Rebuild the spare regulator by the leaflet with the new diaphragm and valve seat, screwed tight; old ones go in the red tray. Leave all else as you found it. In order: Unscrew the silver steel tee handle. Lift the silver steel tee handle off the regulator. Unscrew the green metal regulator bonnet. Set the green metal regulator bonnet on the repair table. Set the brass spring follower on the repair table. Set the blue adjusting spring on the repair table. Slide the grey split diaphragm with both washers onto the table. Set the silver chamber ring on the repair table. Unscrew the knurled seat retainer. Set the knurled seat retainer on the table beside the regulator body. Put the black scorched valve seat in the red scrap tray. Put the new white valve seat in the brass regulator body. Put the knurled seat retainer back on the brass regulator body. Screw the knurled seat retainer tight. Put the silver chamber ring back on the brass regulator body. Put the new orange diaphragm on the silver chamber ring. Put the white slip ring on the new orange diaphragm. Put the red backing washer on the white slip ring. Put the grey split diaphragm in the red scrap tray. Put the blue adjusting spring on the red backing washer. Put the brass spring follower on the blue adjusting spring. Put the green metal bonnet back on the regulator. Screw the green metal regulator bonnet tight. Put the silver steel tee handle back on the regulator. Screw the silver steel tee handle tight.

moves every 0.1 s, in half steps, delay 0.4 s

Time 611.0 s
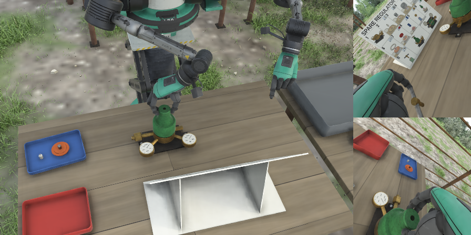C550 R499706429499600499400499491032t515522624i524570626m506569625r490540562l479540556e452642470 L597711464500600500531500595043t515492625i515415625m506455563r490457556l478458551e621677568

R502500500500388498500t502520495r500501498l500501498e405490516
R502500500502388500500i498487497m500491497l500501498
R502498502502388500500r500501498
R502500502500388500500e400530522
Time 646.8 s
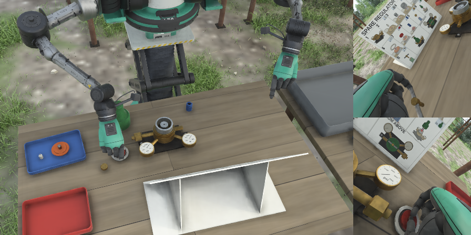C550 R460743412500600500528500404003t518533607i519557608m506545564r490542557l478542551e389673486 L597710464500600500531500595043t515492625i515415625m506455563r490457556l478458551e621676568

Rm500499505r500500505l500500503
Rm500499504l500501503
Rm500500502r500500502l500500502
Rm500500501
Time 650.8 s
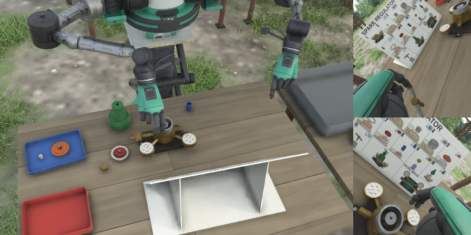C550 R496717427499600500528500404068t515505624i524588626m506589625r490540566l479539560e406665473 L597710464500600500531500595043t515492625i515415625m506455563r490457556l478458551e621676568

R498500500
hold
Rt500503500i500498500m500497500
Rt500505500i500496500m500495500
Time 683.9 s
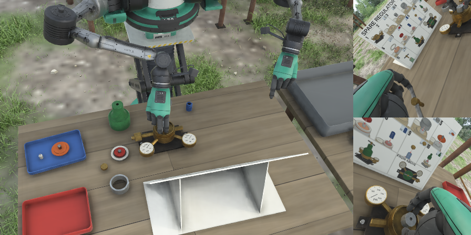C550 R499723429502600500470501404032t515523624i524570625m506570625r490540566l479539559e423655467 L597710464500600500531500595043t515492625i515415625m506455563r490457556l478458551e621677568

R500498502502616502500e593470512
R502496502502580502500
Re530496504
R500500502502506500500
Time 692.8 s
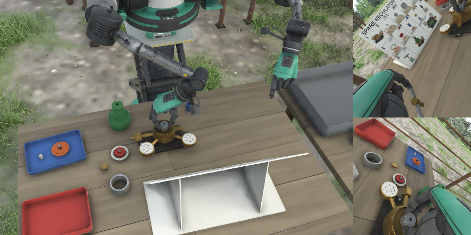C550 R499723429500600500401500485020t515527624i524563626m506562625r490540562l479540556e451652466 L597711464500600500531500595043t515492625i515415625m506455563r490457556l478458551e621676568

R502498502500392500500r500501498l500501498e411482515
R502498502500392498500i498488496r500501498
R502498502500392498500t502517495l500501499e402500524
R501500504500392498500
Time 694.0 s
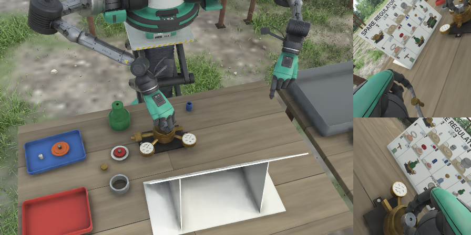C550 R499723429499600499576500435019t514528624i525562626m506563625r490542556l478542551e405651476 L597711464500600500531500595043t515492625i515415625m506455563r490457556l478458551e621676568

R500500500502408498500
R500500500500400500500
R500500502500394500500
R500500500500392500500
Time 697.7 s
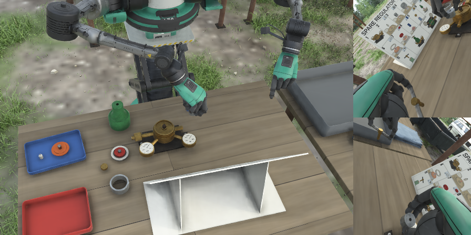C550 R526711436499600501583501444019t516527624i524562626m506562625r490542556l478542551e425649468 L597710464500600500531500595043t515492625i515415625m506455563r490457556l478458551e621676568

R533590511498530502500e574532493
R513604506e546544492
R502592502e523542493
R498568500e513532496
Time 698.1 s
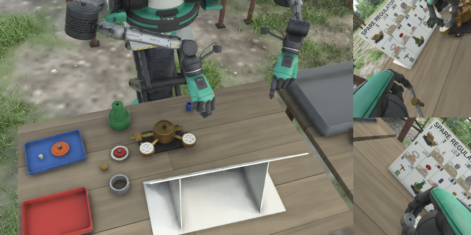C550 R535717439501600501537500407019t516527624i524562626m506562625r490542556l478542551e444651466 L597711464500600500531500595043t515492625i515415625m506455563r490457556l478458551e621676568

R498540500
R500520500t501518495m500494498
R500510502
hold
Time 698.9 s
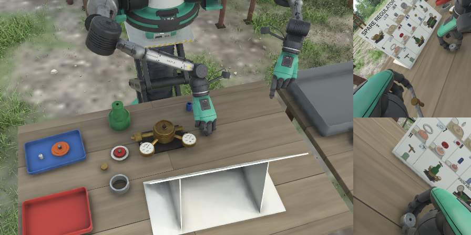C550 R538742440500600500529500404019t515527624i524562626m507562625r490542556l478542551e451661464 L597710464500600500531500595043t515492625i515415625m506455563r490457556l478458551e621676568

Rt500499500i500501500m500501500
Rt500498500i500502500m500502500
Rt500498500i500502500m500502500
Rt500494500i499509499m500508500r500499502l500499501
Rt500490500i499513499m500512500r501497503l500500503
Rt500492500r500499506l500499504
Rt500496500i500505500m500506500r500499504
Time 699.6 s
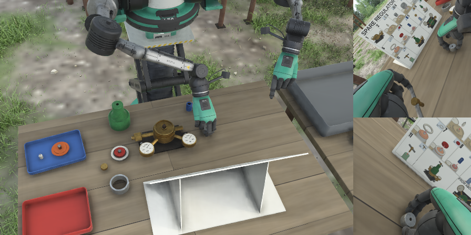C550 R538742440500600500529500404025t515525625i524565626m507565625r490542556l478542551e451661464 L597711464500600500531500595043t515492625i515415625m506455563r490457556l478458551e621676568

Rl501498504
Rr500500502
Rr500500502l501499503
Rr500500502
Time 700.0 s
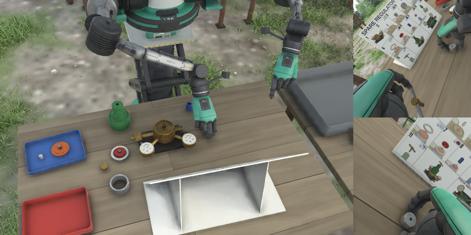C550 R538742440500600500529500404046t514516625i524578626m507577626r490540561l478541555e451661464 L597710464500600500531500595043t515492625i515415625m506455563r490457556l478458551e621676568

Rr500500502
Rr500500502l500500501
hold
R500492500t500505500i500495500m500496500
R500474500t500510500i500490500m500490500
R498450500
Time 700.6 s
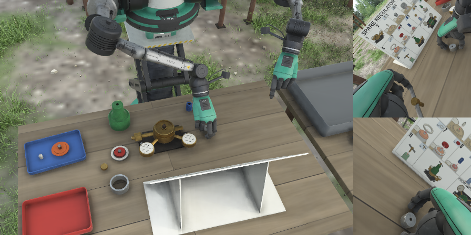C550 R538742440500600500529500404047t515516625i524578626m507578626r490540565l479539559e451661464 L597711464500600500531500595043t515492625i515415625m506455563r490457556l478458551e621676568

R496418499t501506499i500497499m499497499e485458506
R484398496t500502500i500497500m500497500e466444509
R455402489t500501500i500498500m500499500
R422424479t501506499i500495499m500495499r500500499l501500499
R395458471t500503500i500498500m500497500r500500501l501500500
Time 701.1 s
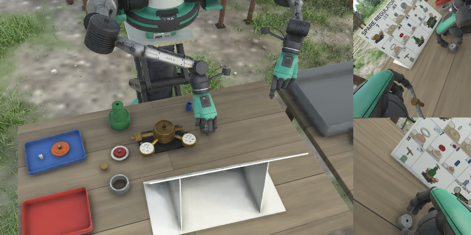C550 R537734440500600500529500404029t515524625i524568626m507569626r490540566l478539560e449656465 L597711464500600500531500595043t515492625i515415625m506455563r490457556l478458551e621676568

R382484467t500504499i500498499m500498499r500501500e390496520
R383498469t500498500i500501500m500500501r500500501e393504527
R397500473t500499500i500500501e407512529
R426508481i500501501e434514523
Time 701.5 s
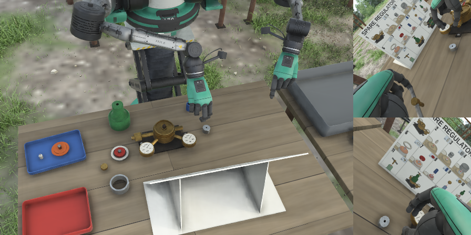C550 R526715437500600499529499404021t515529624i524565625m506565625r490540565l479539559e431649467 L597711464500600500531500595043t515492625i515415625m506455563r490457556l478458551e621676568

R457512488e468506514
R482510495e489504505
hold
hold
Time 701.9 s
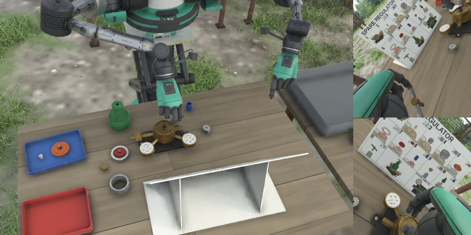C550 R502715430500600500529499404021t515529624i524565626m506565626r490540566l479539560e411650473 L597710464500600500531500595043t515492625i515415625m506455563r490457556l478458551e621676568

hold
R498514500
R500528500
R500536498
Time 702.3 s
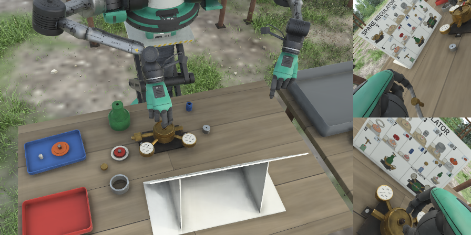C550 R499717429500600500529500404022t515528624i524565626m506565626r490540566l479539560e410651474 L597711464500600500531500595043t515492625i515415625m506455563r490457556l478458551e621676568

R500534498
R500520500
hold
hold
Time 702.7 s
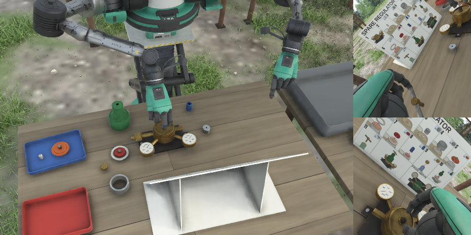C550 R499721429500600500529500404022t515528624i524565626m506565626r490540566l479539560e410653473 L597710464500600500531500595043t515492625i515415625m506455563r490457556l478458551e621676568

R500498500
Rt500502501i500496500m500496500
Rt500504501i500494500m500494500
Rt500505500i500494499m500494499
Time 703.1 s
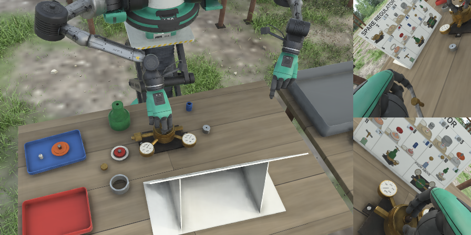C550 R499724429500600500529500404022t515528624i524565626m506565626r490540566l479539560e411654472 L597710464500600500531500595043t515492625i515415625m506455563r490457556l478458551e621676568

Rt500506500i500494500m500494500
Rt500506500i500495500m500494500
Rt500505500i500495500m500499500
Rt500501500m500498499
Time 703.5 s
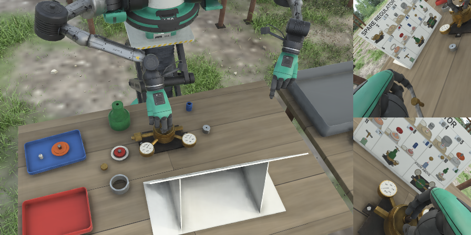C550 R499724429500600500529500404013t515532625i524560625m506559626r490540566l479539560e411654472 L597711464500600500531500595043t515492625i515415625m506455563r490457556l478458551e621676568

Rt500505498i499497499m500496498r500500499l500500499
Rt500507498m500495498r500500497l500500497
Rt501507498
Ri499497499r500500497l500500497
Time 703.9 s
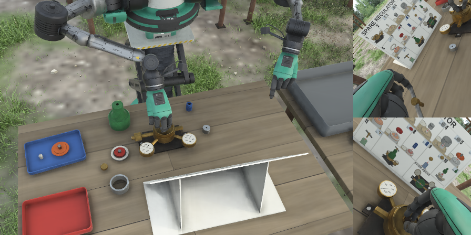C550 R499724429500600500529500404006t515535625i524556626m506557626r490540566l479539560e411654472 L597711464500600500531500595043t515492625i515415625m506455563r490457556l478458551e621676568

Rr500500497
Rt501506498i499496498m499494497r500500497l501501498
R500498502t501508497i499495498r500500497l501501498
R500482500t501507497l500501498
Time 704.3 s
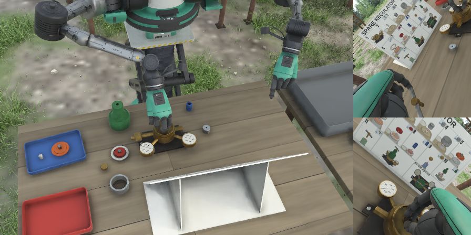C550 R499724429500600500529500404005t515537625i524556626m507557626r490540563l479539557e411654472 L597711464500600500531500595043t515492625i515415625m506455563r490457556l478458551e621676568

R493464493t501505499i499496499m500495498r500501498
R468460469500506500500m500497499l500501499
R442472443500510500500r500502499e471494518
R426484425500512500500t500506498m500498499e467498519
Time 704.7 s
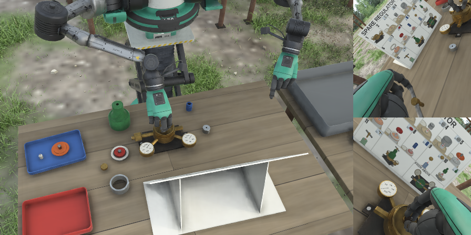C550 R499723429500600500529500404004t515537624i524556626m506556625r490540560l479540554e411654472 L597711464500600500531500595043t515492625i515415625m506455563r490457556l478458551e621676568

R417496415500512500500
R416500413500512500500t500507498
R413500415500514500500t501508498i499495498m500497499
R415498415500514500500r499501499l500500499e491508507
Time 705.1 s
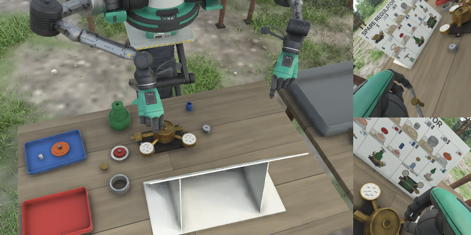C550 R488717418500600500523500403004t515536625i523556626m506555625r490542558l479541553e405653476 L597710464500600500531500595043t515492625i515415625m506455563r490457556l478458551e621676568

R415498415498512500500t501508497r499501498e498502502
R416498413498512500500m500496498l500501499
R414500413498514500500
R415500415498514500500
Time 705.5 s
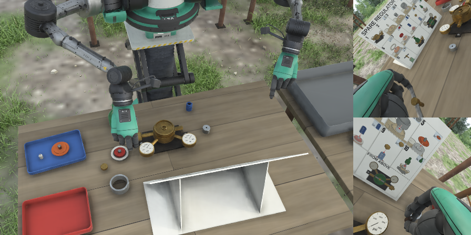C550 R469717399500600501514501401004t515537625i523556626m506555626r490542558l479541553e401656478 L597711464500600500531500595043t515492625i515415625m506455563r490457556l478458551e621676568

R415504415500514502500
R421522420500512502500
R432546427498512500500
R453574451e538534477
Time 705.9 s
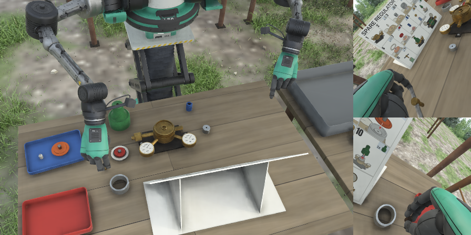C550 R451717381501600500504500400004t515537624i524556625m507555625r490543557l478542552e403658476 L597710464500600500531500595043t515492625i515415625m506455563r490457556l478458551e621676568

R477590476
R491578491498502502500
R500556500
R504528503
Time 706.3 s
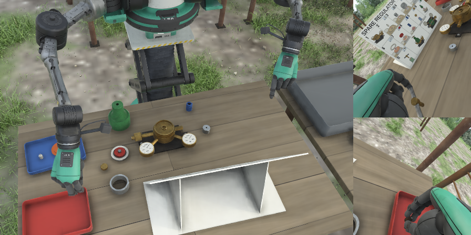C550 R436726366501600501497501400004t515537624i524556625m507555625r490543557l478542552e411665470 L597711464500600500531500595043t515492625i515415625m506455563r490457556l478458551e621676568

R502510500t500505499i499496499m500498500
Rr500500501l500499500
Rl501499501
Rt501506498
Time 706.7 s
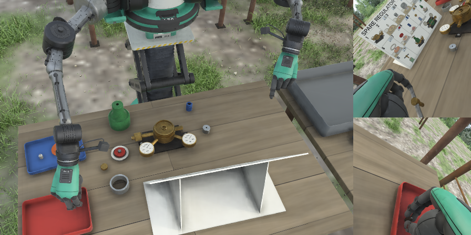C550 R435739365500600500496500400004t515537624i524556625m507555625r490543557l478542552e414670469 L597710464500600500531500595043t515492625i515415625m506455563r490457556l478458551e621676568

R500504502
R500508502
R500510502
R500508500
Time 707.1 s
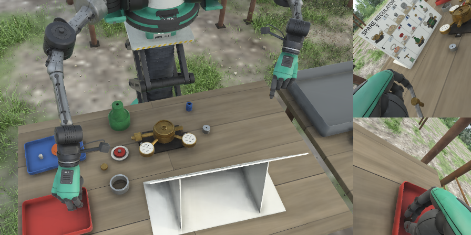C550 R435739365500600500496500400004t515536624i523556626m507555626r490543558l479541552e414670469 L597710464500600500531500595043t515492625i515415625m506455563r490457556l478458551e621676568

R500508500
R500498500t500507498r500499501
Rt500508498
Rm499498499r500500499
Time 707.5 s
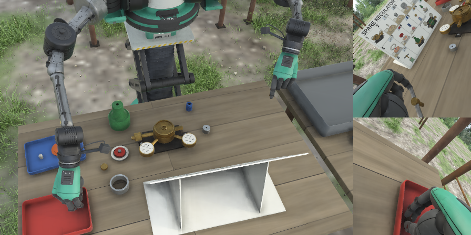C550 R435741365500600500496500400004t515536624i523556626m507555626r490543558l479541552e414671469 L597710464500600500531500595043t515492625i515415625m506455563r490457556l478458551e621676568

hold
hold
hold
Rt501505499
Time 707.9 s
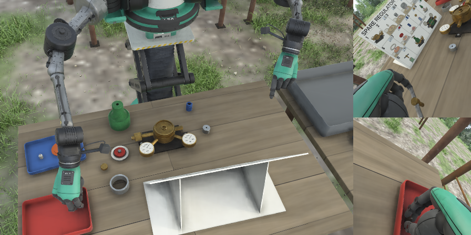C550 R435741365500600500496500400004t515536624i523556626m506555626r490542558l479541553e414671469 L597711464500600500531500595043t515492625i515415625m506455563r490457556l478458551e621676568

Rt500502499i500499499m500499499
Rt500499500i500501500m500501500
Rm500502500
Rt500498500i500502500m500502500
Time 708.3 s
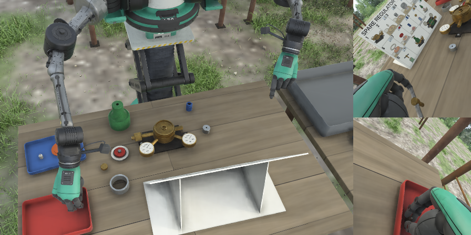C550 R435741365500600500496500400004t515536624i523556626m506555626r490542557l479541552e414671469 L597710464500600500531500595043t515492625i515415625m506455563r490457556l478458551e621676568

Rt500498500i500503500m500503500
Rt500496500i500504500m500504500
Rt500498500i500504500m500505500r500500502l500499502
Rm500503500l500500503
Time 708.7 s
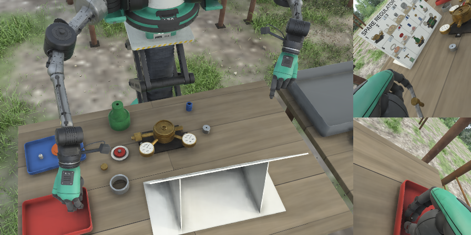C550 R435741365500600500496500400007t514535624i524557626m506557626r490542557l479541552e414671469 L597710464500600500531500595043t515492625i515415625m506455563r490457556l478458551e621676568

Ri500501500r500498506l500499503
Rt501500500l500500503
Rr500499504
Rr500500502l500500502
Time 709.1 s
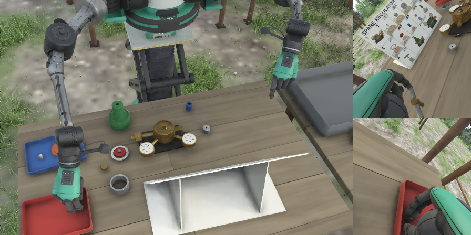C550 R435741365500600500496500400015t514532624i524562626m506562626r490542559l478541554e414671469 L597710464500600500531500595043t515492625i515415625m506455563r490457556l478458551e621676568

Rr500500502
hold
Rt500498500i500502500m501502499l501500501
R500484500t500497500i500503500m501503499
R498462502
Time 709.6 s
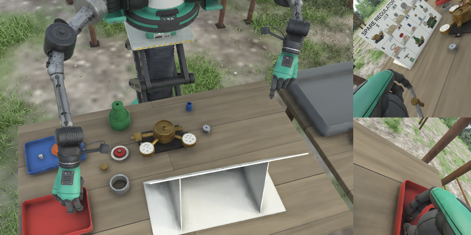C550 R435741365500600500496500400015t515532624i524562626m506562626r490540565l478540558e414671469 L597710464500600500531500595043t515492625i515415625m506455563r490457556l478458551e621676568

R495434505m500501500l500499501
R488414512500498500500
R467416536500488500500
R443434560500478500500e411470556
R426462578502472500500
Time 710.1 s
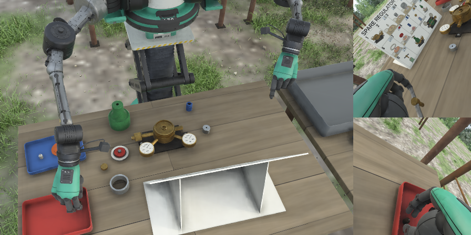C550 R435735365500600500496500400020t515529624i524565626m507565625r490540566l479540559e412668470 L597711464500600500531500595043t515492625i515415625m506455563r490457556l478458551e621676568

R421486586502468498500
R419498587502468498500
R419500587502468500500
R418504589502466500500
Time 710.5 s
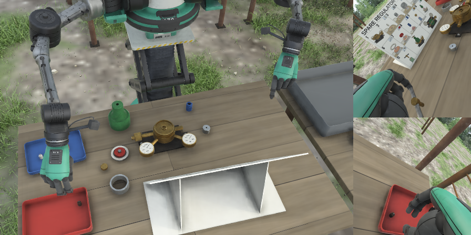C550 R427719374500600499506499400021t515529624i524565626m507565625r490540566l478539559e395662481 L597711464500600500531500595043t515492625i515415625m506455563r490457556l478458551e621676568

R421510587502464498500
R435536569502474498500
R455564548502486500500
R476568525502494500500
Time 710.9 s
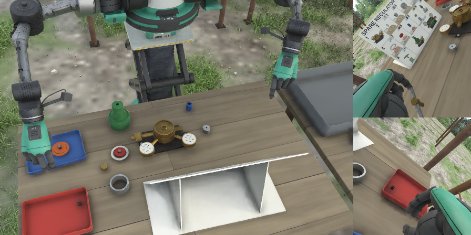C550 R409719393499600499530500404021t515529624i524565626m507565625r490540566l478539559e379668499 L597711464500600500531500595043t515492625i515415625m506455563r490457556l478458551e621676568

R491554509
R498530502
hold
hold
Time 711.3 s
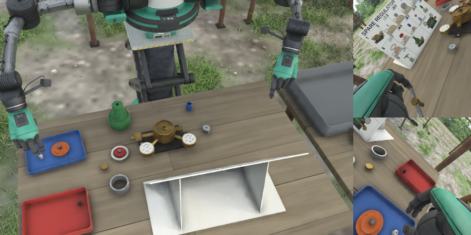C550 R397728406500600500545500410021t515529624i524565626m507565625r490540566l478539559e374671509 L597710464500600500531500595043t515492625i515415625m506455563r490457556l478458551e621676568

hold
R493514503
R489530505
R490538503
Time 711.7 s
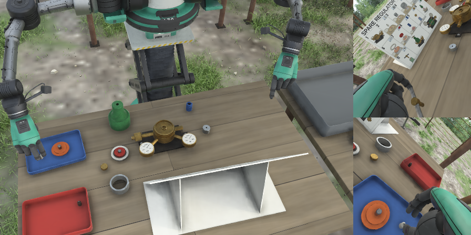C550 R397733406500600500545500411021t515529624i524565626m507565625r490540566l478539559e374671509 L597710464500600500531500595043t515492625i515415625m506455563r490457556l478458551e621676568

R496534501
R500522502
hold
hold
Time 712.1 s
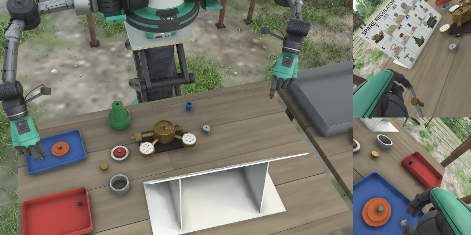C550 R395737407500600500545500411021t515529624i524565626m507565625r490540566l478539559e374672508 L597710464500600500531500595043t515492625i515415625m506455563r490457556l478458551e621676568

hold
Rt500505500i500494500m500496500
hold
Rt500505500i500494499m500495500
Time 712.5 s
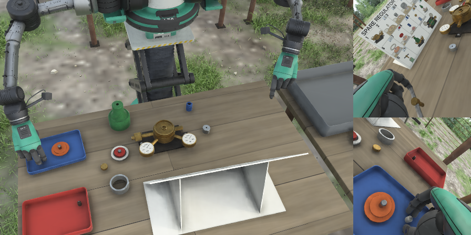C550 R395741407500600500545500411021t515529624i524565626m507565625r490540566l478539559e375672508 L597710464500600500531500595043t515492625i515415625m506455563r490457556l478458551e621676568

Rt500504500i500494499m500495500
Rt500504500i500495500m500495500
Rt500504500i500496500m500495500
Rt500499500i500501500m500498500
Rt500505498i499498499m500499499
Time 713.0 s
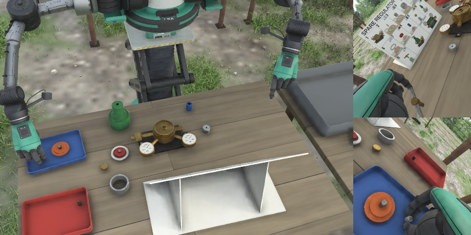C550 R395741407500600500545500411010t515534624i524558625m507560625r490540566l478539559e375672508 L597710464500600500531500595043t515492625i515415625m506455563r490457556l478458551e621676568

Rt501510497i499496499m499497498r500500497l501500497
Rt500507498i499497499m499498499
Rm500497499r500500497
Ri499497499r500500497l500500498
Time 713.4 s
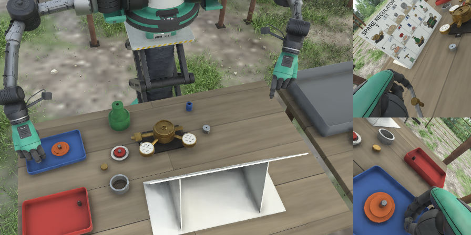C550 R395741407500600500545500411006t515535625i524556625m507556626r490540566l478539559e375672508 L597710464500600500531500595043t515492625i515415625m506455563r490457556l478458551e621676568

Rl500500498
Rr500500497l500501498
Rr500501498l500501498
R500488500t500506498r500501498
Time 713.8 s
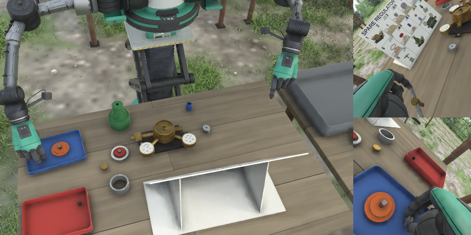C550 R395741407500600500545500411004t515537624i523556625m506557625r490540563l479539556e375672508 L597710464500600500531500595043t515492625i515415625m506455563r490457556l478458551e621676568

R500470500l500501498
R504444501i500496498m499496498r500501499
R510416501r500501499
R531408507t501507498r500501499
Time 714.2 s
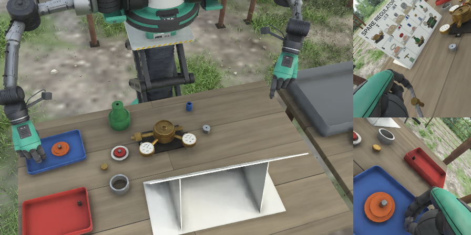C550 R395741407500600500545500411004t515537624i523556626m507557625r490541559l478540554e375672508 L597711464500600500531500595043t515492625i515415625m506455563r490457556l478458551e621676568

R566424516500502500500t501508498i499497499m500496498r499501498
R596450520500506500500l500501499
R612476524500506500500
R618494525500506500500r500501499
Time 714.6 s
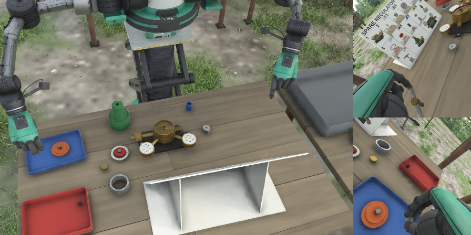C550 R398725408500600500545500411003t515537624i524554625m506556625r490542558l478541552e374671511 L597710464500600500531500595043t515492625i515415625m506455563r490457556l478458551e621676568

R620500525500506498500
R619500527502506498500
R617500527e520486456
R618500525500504500500e526480449 Le502494502
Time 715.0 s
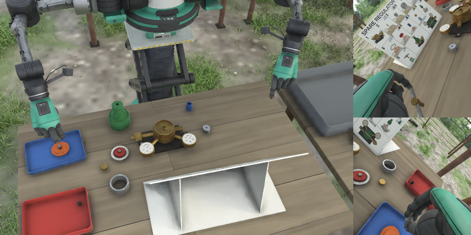C550 R421718412499600499541500409003t515537624i524555625m506556625r490543556l478542551e374670510 L597711464500600500531500595043t515492625i515415625m506455563r490457556l478458551e621676568

R619500527500506498500e533476442
R617500527500506498500
R620498525500506500500
R620500525500506500500
